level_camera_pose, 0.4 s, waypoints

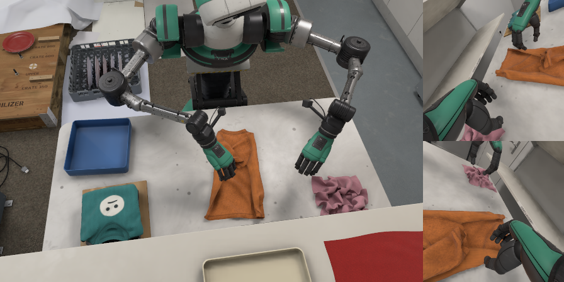R 57 1016 527, 0 100 -1, 75 0 -66, 37, tips 15 21 125, 21 73 125, 4 74 125, -12 73 121, -28 75 109. L 334 965 525, 0 100 0, 61 0 79, 40, tips 15 -19 124, 21 -74 125, 4 -74 126, -12 -75 122, -28 -77 109. Base. Camera 1093, 1 85 53, 100 -2 0
R514754382500600499575500434037t500500500i500500500m500500500r500500500l500500500 L584741381500600500561500579040t500500500i500500500m500500500r500500500l500500500 B500500500

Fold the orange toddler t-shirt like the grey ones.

R509754369498600496586500449028t500501500i500498500m500497500r500499500l500499500 L583741381500600500562500578040
